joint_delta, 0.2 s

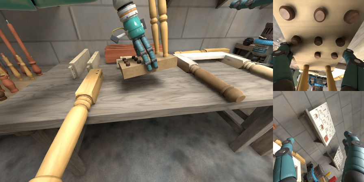R joints 22 29 16 132 -8 -24 60, 548 -354 1025, 94 -3 34, -32 -40 86, 126, tips 0 -75 146, 12 74 147, -12 74 147. L joints 93 29 -53 72 79 -80 -110, 574 -57 791, -2 -38 -92, 97 21 -10, 120, tips 0 67 146, 12 -71 147, -12 -70 147. Torso joints 384. Base. Head -3 35. Camera 184 -4 924, 82 -4 -58, -5 -100 0

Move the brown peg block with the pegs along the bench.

R501500501502500497500500t500500500i500500500m500500500 L465585534564533492490485t500464502i500523506m500529504 T499 B500500500 E500500
